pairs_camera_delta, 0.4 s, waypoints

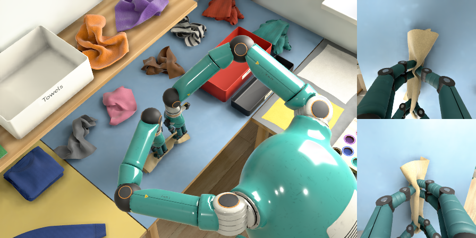R -13 58 1851, 4 57 82, 75 52 -40, 0, tips 0 -8 143, 12 6 145, -12 6 145. L -88 127 1810, 3 56 83, -76 -53 38, 0, tips 0 5 144, 12 -8 146, -12 -7 145. Base. Camera 1614, -4 -57 -82

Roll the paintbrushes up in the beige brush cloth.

R: position x=+10 y=+10 z=+0 rotation rx=+0.0 ry=-0.3 rz=-0.3 thumb thumb_x=+0 thumb_y=+8 thumb_z=-4 index index_x=+0 index_y=-6 index_z=-3 middle middle_x=+0 middle_y=-6 middle_z=-3 | L: position x=+10 y=+10 z=+0 rotation rx=-0.1 ry=-0.1 rz=-0.7 thumb thumb_x=+0 thumb_y=-8 thumb_z=-4 index index_x=+0 index_y=+7 index_z=-3 middle middle_x=+0 middle_y=+7 middle_z=-3 | base forward=+0 left=+0 turn_left=+0.0
